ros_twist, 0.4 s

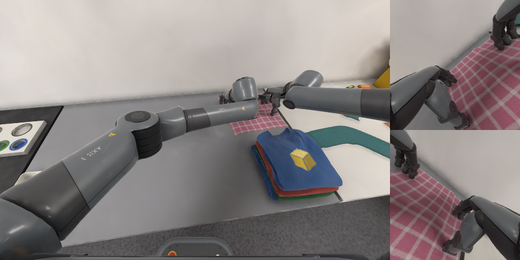R 687 -347 796, 1 -1 -100, 99 14 1, 66, tips 16 3 123, 27 86 125, 6 86 124, -16 87 121. L 662 -165 796, 2 0 -100, -99 -12 -2, 84, tips 17 5 123, 28 -95 125, 6 -95 125, -17 -95 121. Base. Head 0 50. Camera 126 0 1292, 64 0 -77, 0 -100 0

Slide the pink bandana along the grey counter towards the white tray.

right_twist: {linear: {x: -0.010, y: 0.075, z: 0.001}, angular: {x: 0.00, y: 0.00, z: 0.00}}
right_gripper: {position: 0.023}
right_thumb: {thumb_x: 0.004, thumb_y: 0.075, thumb_z: -0.010}
right_index: {index_x: -0.004, index_y: -0.042, index_z: -0.005}
right_middle: {middle_x: 0.000, middle_y: -0.022, middle_z: -0.004}
right_ring: {ring_x: 0.004, ring_y: -0.018, ring_z: 0.000}
left_twist: {linear: {x: -0.012, y: 0.080, z: -0.002}, angular: {x: 0.00, y: 0.00, z: 0.00}}
left_gripper: {position: 0.080}
left_thumb: {thumb_x: -0.001, thumb_y: -0.006, thumb_z: -0.001}
left_index: {index_x: 0.000, index_y: 0.000, index_z: 0.000}
left_middle: {middle_x: 0.000, middle_y: 0.000, middle_z: 0.000}
left_ring: {ring_x: 0.000, ring_y: 0.000, ring_z: 0.000}
cmd_vel: {linear: {x: 0.000, y: 0.000}, angular: {z: 0.000}}
head: {pan: 0.00, tilt: 0.00}
